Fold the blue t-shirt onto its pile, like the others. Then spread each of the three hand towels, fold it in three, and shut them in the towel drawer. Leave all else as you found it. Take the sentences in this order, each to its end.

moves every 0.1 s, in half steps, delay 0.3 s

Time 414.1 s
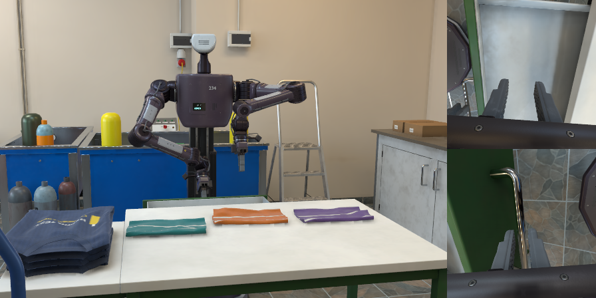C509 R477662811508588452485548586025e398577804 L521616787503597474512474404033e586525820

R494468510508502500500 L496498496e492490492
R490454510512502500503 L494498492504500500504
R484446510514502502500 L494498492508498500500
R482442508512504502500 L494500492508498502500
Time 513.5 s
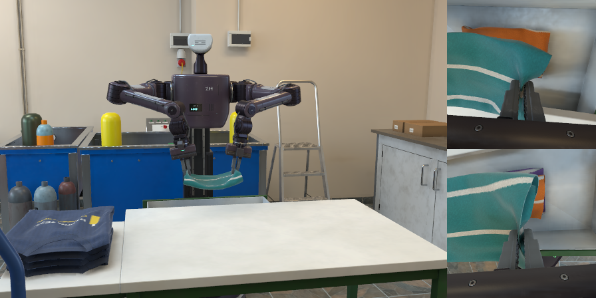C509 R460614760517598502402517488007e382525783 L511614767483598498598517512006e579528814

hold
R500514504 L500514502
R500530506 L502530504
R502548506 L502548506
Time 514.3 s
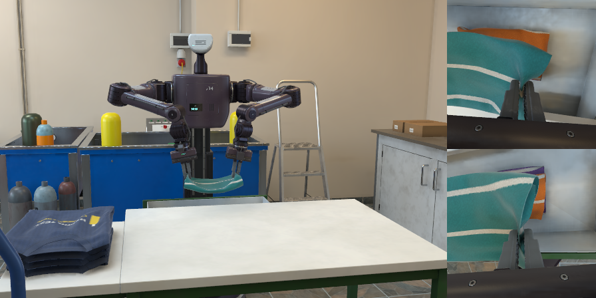C509 R461622761517599502402517488007e383530782 L512622769483598498598517512006e579533814

R500564504 L500564504
R500564502 L502562502
R500564502e520528497 L500564502
R498564502 L500564502
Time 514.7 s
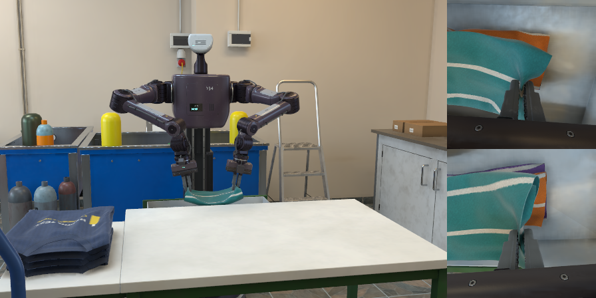C509 R461637762517599502402517488007e386537782 L512637769483598498598517512006e577539813

R500564502 L500564502
R500564502 L500564502
R498560502 L500560502
R498544502 L500544502e480520493
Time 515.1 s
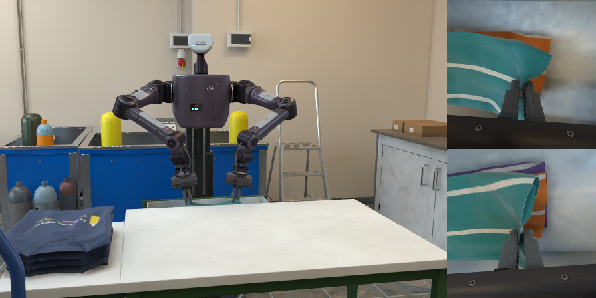C509 R461652762517599503402517488007e390544782 L512652769483598498598517512006e573547812

R500528502 L500528502
hold
R498502502 L502502502
L500498502
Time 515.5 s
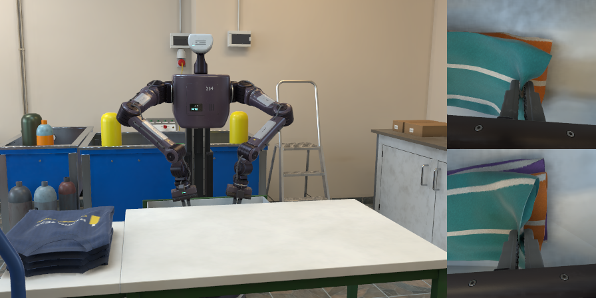C509 R461663762517599502402517488007e393550782 L512664769483598498598517512006e569552811

hold
R500500502
R500504502 L500504502
R500508502 L500510502
R500514502 L500516502
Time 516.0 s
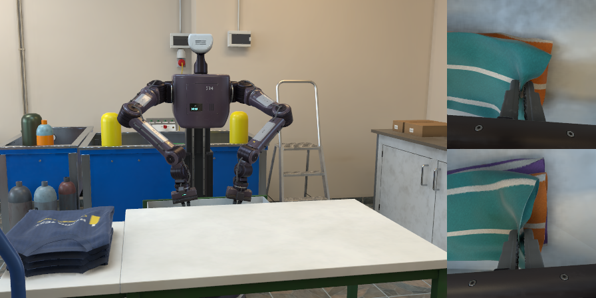C509 R461665762517599502402517488007e393550782 L512665769483598498598517512006e569552811

R500520502 L500518502
R500522502 L500520502
R500520502 L500520502
R500514500 L500516502
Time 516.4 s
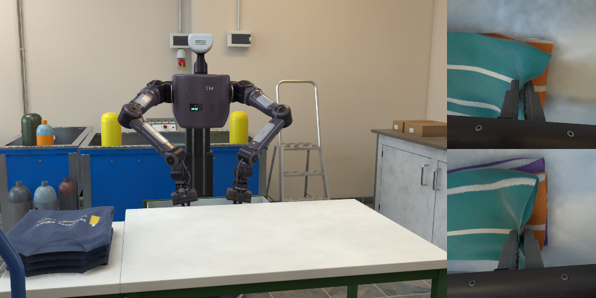C509 R461667762517599502402517488007e395552782 L512667769483598498598517512006e568554811

R500508502 L500508502
L500502500
L500500502
hold
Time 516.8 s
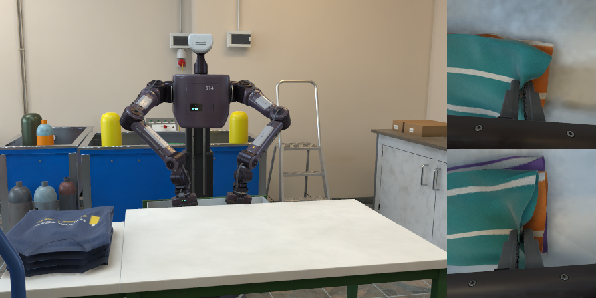C509 R461671762517599502402517488007e396554783 L512671769483598498598517512006e567556811

hold
R498498502500500502500 L502498502500500498496
R498498502500498504507 L504498502500498496508
R496498500498496506500 L506498502500496494500
R492498500498496506516 L506496502500496494517
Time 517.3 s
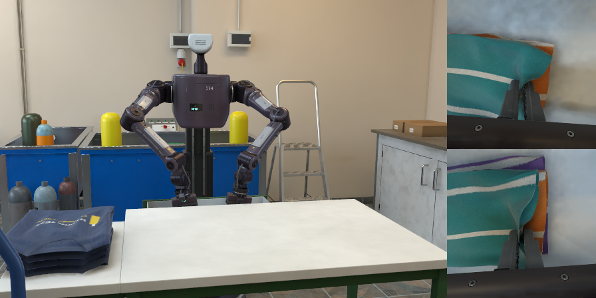C509 R461672762517599502402517488007e396554783 L512672769483599498598517512006e566556811

R492498500500498506500 L508496502500498492500
R492498500500498508524 L508498502502498492515
R492496502498498508500 L508498502502498492500
R492496502498498508509 L510498504500500492509
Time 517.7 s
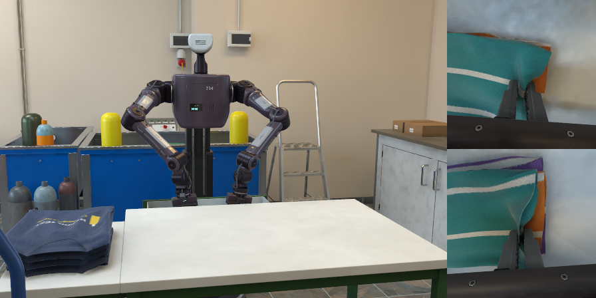C509 R459672762513599502402513485016e398554782 L514671769487599498598513515023e566556810

R490498500500500508500 L510498504500500492500
R488498499500500508509 L510496504502500492509
R486498499498500508500 L510496502502500492500
R486498499498500508503 L510498502500500492503
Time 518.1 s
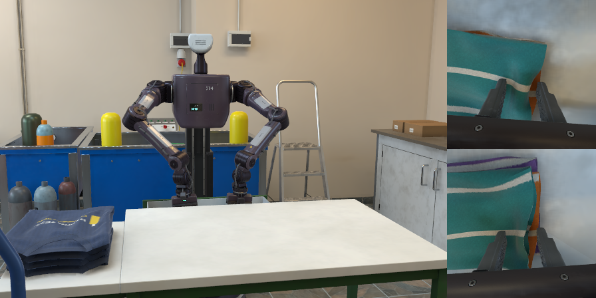C509 R458671761507600501402507484042e400553781 L516671769493600499599507515042e564556809

R490498502500500506500 L508498504
R494498502 L506498502500500496500
L504498502e490496492
hold
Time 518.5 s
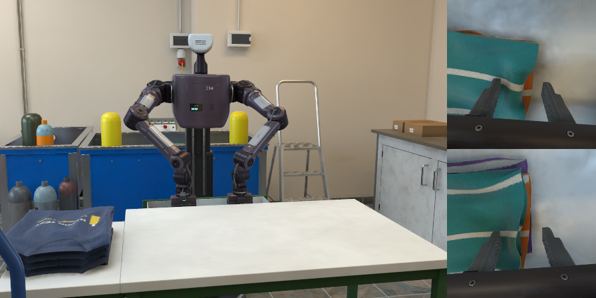C509 R455671761501600500401501484054e401553781 L518671770499600500599501516054e563555808

hold
hold
hold
R496498500 L504498502
